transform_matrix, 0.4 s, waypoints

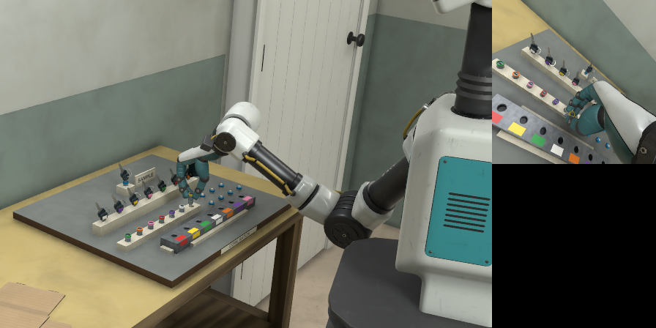R 550 -372 96, 0 0 -100, 97 -25 1, 6, tips 15 36 124, 24 56 125, 6 57 125, -10 41 59, -22 41 54. Base. Camera 79 1024 773, 23 -90 -38, -96 -28 9
matrix: 0.253 0.967 0.005 0.550 0.967 -0.253 -0.002 -0.372 0.000 0.005 -1.000 0.096; gripper: 0.006; thumb: 0.015 0.036 0.124; index: 0.024 0.056 0.125; middle: 0.006 0.057 0.125; ring: -0.010 0.041 0.059; little: -0.022 0.041 0.054
base: 0.000 0.000 0.000

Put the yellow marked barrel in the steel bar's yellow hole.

matrix: 0.223 0.975 -0.002 0.529 0.975 -0.223 0.001 -0.298 0.001 -0.002 -1.000 0.094; gripper: 0.000; thumb: 0.016 0.041 0.122; index: 0.023 0.053 0.124; middle: 0.006 0.055 0.124; ring: -0.010 0.042 0.059; little: -0.021 0.040 0.054
